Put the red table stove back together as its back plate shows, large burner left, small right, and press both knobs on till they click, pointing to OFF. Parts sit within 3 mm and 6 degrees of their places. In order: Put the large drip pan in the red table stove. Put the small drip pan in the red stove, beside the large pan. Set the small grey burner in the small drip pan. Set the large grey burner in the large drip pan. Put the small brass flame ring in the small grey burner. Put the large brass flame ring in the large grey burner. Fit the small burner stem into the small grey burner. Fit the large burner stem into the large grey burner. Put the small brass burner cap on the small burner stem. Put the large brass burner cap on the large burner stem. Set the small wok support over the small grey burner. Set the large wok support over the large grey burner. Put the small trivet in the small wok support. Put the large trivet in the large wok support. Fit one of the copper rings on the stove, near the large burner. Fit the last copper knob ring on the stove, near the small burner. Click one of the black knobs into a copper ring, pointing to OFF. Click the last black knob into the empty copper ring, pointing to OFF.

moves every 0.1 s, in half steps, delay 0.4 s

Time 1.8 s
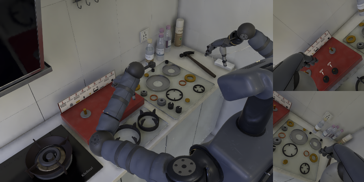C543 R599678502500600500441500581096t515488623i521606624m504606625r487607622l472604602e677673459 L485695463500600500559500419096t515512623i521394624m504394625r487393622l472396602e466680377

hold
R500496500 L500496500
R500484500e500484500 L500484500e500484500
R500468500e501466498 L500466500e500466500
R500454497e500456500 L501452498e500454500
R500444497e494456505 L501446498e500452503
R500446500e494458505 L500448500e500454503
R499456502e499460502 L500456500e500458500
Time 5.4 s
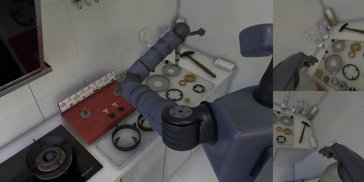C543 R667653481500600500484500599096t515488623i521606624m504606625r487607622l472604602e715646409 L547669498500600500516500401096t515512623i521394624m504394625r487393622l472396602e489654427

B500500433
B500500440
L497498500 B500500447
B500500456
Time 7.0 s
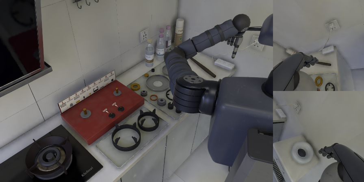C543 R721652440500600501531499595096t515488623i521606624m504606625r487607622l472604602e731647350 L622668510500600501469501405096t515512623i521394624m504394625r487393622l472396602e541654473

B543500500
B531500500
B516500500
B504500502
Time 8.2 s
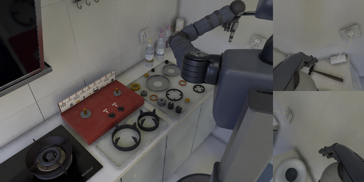C543 R729652481500600500527500596096t515488623i521606624m504606625r487607622l472604602e743647392 L626669546500600500473500404096t515512623i521394624m504394625r487393622l472396602e549654508

B500500560
B500500565
R498500503 B500500569
B500500573
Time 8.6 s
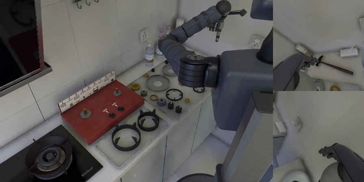C543 R716652498500600500514500599096t515488623i521606624m504606625r487607622l472604602e743647410 L606669548500600500486500401096t515512623i521394624m504394625r487393622l472396602e535654501

B500500577
B500500580
B500500582
B500500584
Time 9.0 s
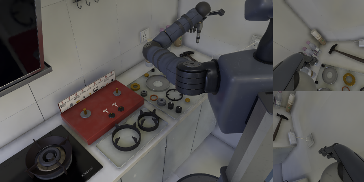C543 R694653519500600500494500600096t515488623i521606624m504606625r487607622l472604602e737647436 L576669546500600500506500400096t515512623i521394624m504394625r487393622l472396602e516654486

B500500585
B500500585
B500500585
B500500585
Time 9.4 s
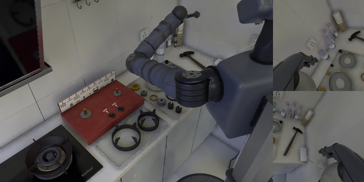C543 R662653537500600500470500595096t515488623i521606624m504606625r487607622l472604602e724647467 L540669535500600500530500405096t515512623i521394624m504394625r487393622l472396602e497654463

B500500584
B500500582
B500500579
B500500576
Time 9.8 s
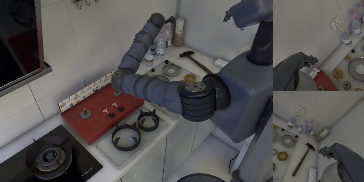C543 R624653547500600500447500585096t515488623i521606624m504606625r487607622l472604602e702647495 L507669515500600500553500415096t515512623i521394624m504394625r487393622l472396602e484654434

B500500572
B500500567
B500500562
B500500557
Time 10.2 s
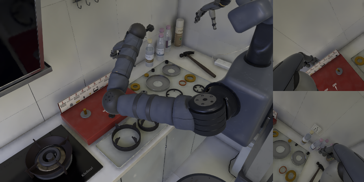C543 R587653548500600500428500570096t515488623i521606624m504606625r487607622l472604602e675647517 L481669488500600500572500430096t515512623i521394624m504394625r487393622l472396602e478654404

B500500552
R503500500 B500500546
L502500501 B500500540
B500500533
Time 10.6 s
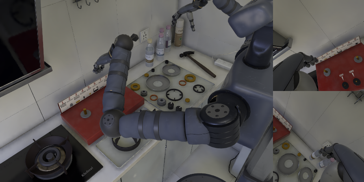C543 R557652542500600500416500554096t515488623i521606624m504606625r487607622l472604602e649647529 L465669463500600500584500446096t515512623i521394624m504394625r487393622l472396602e479654378

R502500501 B500500526
B500500519
L502498501 B500500512
R503500502 L502498504
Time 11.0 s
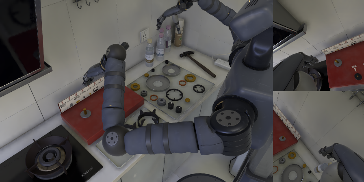C543 R539652534500600500409500542096t515488623i521606624m504606625r487607622l472604602e630647534 L458669444500600500591500458096t515512623i521394624m504394625r487393622l472396602e483654361

hold
L502500501
hold
hold
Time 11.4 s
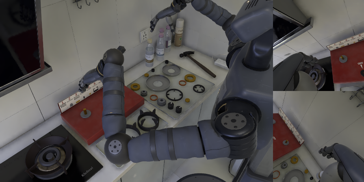C543 R532653531500600500407500538096t515488623i521606624m504606625r487607622l472604602e621647535 L456669436500600500593500462096t515512623i521394624m504394625r487393622l472396602e485654354

hold
hold
Ri501500500r500492501l500499501
Ri502500500m501500500r500462496l502480507
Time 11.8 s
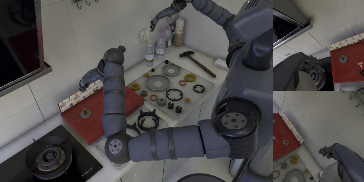C543 R532653531500600500407500538096t515488623i521606624m504606625r487607622l472604602e622647535 L456669437500600500593500462096t515512623i521394624m504394625r487393622l472396602e485654354

Rm502500500r502437471l505448498
Ri502500500m502500500r502446450l507437471
Rr502472451l505457452
Rr501495472l502486460
Rl500500482
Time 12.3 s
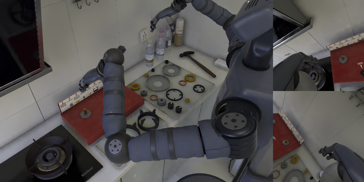C543 R532653531500600500407500538096t515488623i522605624m504606625r487594623l472600605e622647535 L456669437500600500593500462096t515512623i521394624m504394625r487393622l472396602e485654354

Rr500501497
R500510500500504500500t500508501i500489501m500492500r500500498l501500498 L505500494500502500500
R501528498500510500500t500512501i500485501m500488500 L513500480500508500500
R504554498500516500500t500512501i500487500m500488500 L523500462500516500500
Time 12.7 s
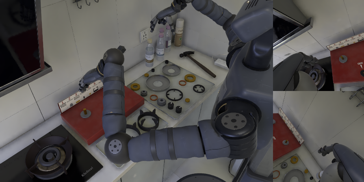C543 R532653531500600500407500538096t515488623i524605624m506606625r490540570l478538565e622647535 L456669437500600500593500462096t515512623i521394624m504394625r487393622l472396602e485654354

R505576496500524500500t500512500i500489500m500488500 L534498445500522500500
R505592496500528500500t500513500i500488500m500488500 L540498433500526500500
R502598497500530500500t500513500i500487500m500488500 L544500428500530500500
R502602497500532500500t500512500i500488500m500488500 L543502430500530500500
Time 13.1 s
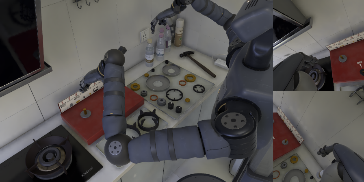C543 R532655531500600500409500541088t515495624i524595626m506600625r490540566l479539560e624646535 L457669435500600500592500460096t515512623i521394624m504394625r487393622l472396602e485655352

R501604498502532501500t500511500i500488500m500488500 L542500431500528497500
R503604500502532501500t500510500i500488500m500488500 L537500440500526497500
R504604498500532500500t500509500i500495500m500488500 L530500453498520499500
R504602498500530500500t500509500i500496500m500495500 L520500470500512500500
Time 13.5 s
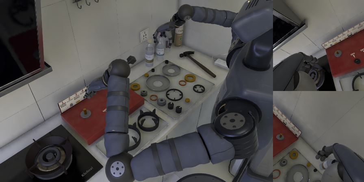C543 R533674531500600500419501558058t515510624i524580625m506585625r490540566l479539560e630644534 L465669422499600500582501443096t515512623i521394624m504394625r487393622l472396602e487658336

R504602498500530500500t500503500m500496500
R503604500500532500500t500504500
R503604500501532498500t501507498i499495499m500495498r500500499l500500499 L499500502
R504604498501532498500t500502500i500499500m500499500r501500500l500501500
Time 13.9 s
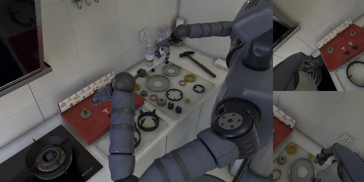C543 R534696530500600500435500576031t515522624i524567625m506570626r490540566l479539560e629654532 L473669409499600500570500429096t515512623i521394624m504394625r487393622l472396602e492659321

R504602498500532500500i500501500r500500501
R504598498502530501500r500500501
R502594497502528501500i500501500e479556464
R502582497500524500500l500499500e480544470
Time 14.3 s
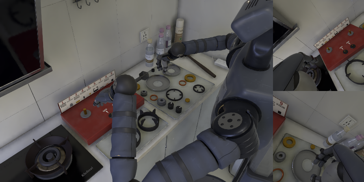C543 R534719530500600500454500589022t515528624i524565625m506565625r490540566l479539560e625670527 L474669408499600500569501428096t515512623i521394624m504394625r487393622l472396602e493659319

R500558500500518500500
R500534500500512500500
R500514500
hold
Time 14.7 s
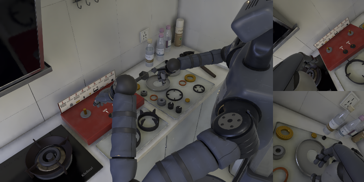C543 R535740530500600500475500597022t515528624i524565625m506565625r490540566l479540560e622684519 L474669408499600500569500428096t515512623i521394624m504394625r487393622l472396602e493659319

hold
R500500500
R502504501
R504508501501500498500
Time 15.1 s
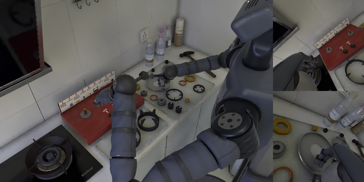C543 R535749530500600500484500599022t515528624i524565625m506565625r490540566l478539560e619689515 L474669408500600500569500428096t515512623i521394624m504394625r487393622l472396602e493659319

R504510501
R502512501
R500512500
R500512500
R500510500
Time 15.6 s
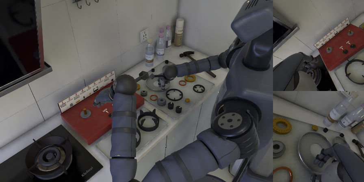C543 R536750530500600500484500599022t515528624i524565625m506565625r490540566l478539560e619689515 L474669408500600500569500428096t515512623i521394624m504394625r487393622l472396602e493659319

R500510500
R500512500
R500512500
R500510500
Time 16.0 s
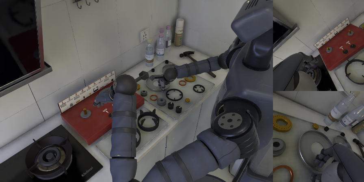C543 R536753530500600500484500599022t515528624i524565625m506565625r490540566l478539560e619690515 L474669408500600500569500428096t515512623i521394624m504394625r487393622l472396602e493659319

R501514498
R500500500
Ri500502501
Rm501501500
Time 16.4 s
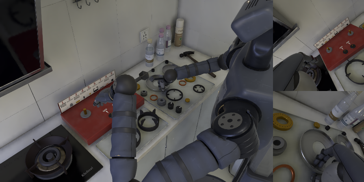C543 R536755530500600500484500599022t515528624i524565625m506565625r490540566l478539560e619691514 L474669408500600500569500428096t515512623i521394624m504394625r487393622l472396602e493659319

Ri500501500
hold
Ri501501500
R500500500t500505500i500496500m500495500
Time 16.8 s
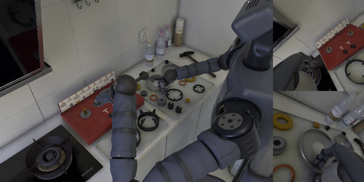C543 R536755530500600500484500599022t515528624i523565625m506565625r490540566l478539560e619691514 L474669408500600500569500428096t515512623i521394624m504394625r487393622l472396602e493659319

hold
Rt500505500i500495500m499495500
Rt500505500i500495500m499495500
Rt500505500i500495500m500495500
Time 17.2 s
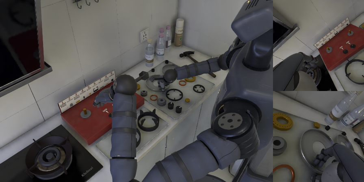C543 R536755530500600500484500599022t515528624i524565625m507566625r490540566l478539560e619691514 L474669408500600500569500428096t515512623i521394624m504394625r487393622l472396602e493659319

Rt500505500i500495500m500495500
Rt500505500i500495500m500495500
Rt500505500i500495500m500495500
Rt500500499i500495500m500495500
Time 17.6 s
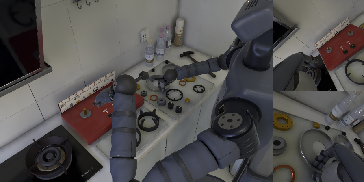C543 R536755530500600500484500599009t515535625i524559625m506559625r490540566l478539560e619691514 L474669408500600500569500428096t515512623i521394624m504394625r487393622l472396602e493659319

Rt502518492i498492496m499492495r500500498l501501499
Rt505537479i496484491m498483489r500500497l501500497
R501502498t509551464i494478486m498476483
Rt509548465r500500497l501500497
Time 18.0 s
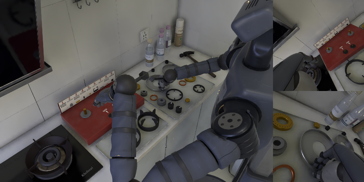C543 R536754530500600500484500599001t515538625i524554626m506554626r490540566l478539560e619691514 L474669408500600500569500428096t515512623i521394624m504394625r487393622l472396602e493659319

Rt509547466r500500497l501500497
Rm498476483r500500497
Rr500500497l500500498
Rr500500497l500500498
